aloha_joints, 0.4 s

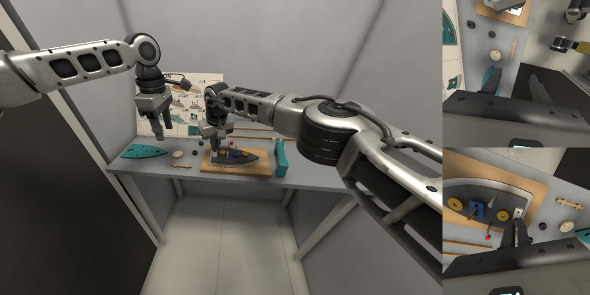R joints 93 -11 -100 37 -82 78 -161, 570 70 64, 12 7 -99, -49 87 0, 7. L joints 106 40 -95 84 102 -97 -47, 501 217 172, 0 0 -100, -100 0 0, 58. Torso joints 325. Base. Camera 126 8 411, 79 7 -61, 9 -100 0
[1.847, 0.704, -1.652, 1.462, 1.773, -1.692, -0.814, 0.52, 1.618, -0.200, -1.750, 0.644, -1.434, 1.364, -2.812, 0.06, 0.325, 0.000, 0.000, 0.000]

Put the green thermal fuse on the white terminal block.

[1.846, 0.704, -1.652, 1.461, 1.773, -1.692, -0.814, 0.52, 1.606, -0.202, -1.754, 0.639, -1.439, 1.354, -2.814, 0.06, 0.325, 0.000, 0.000, 0.000]
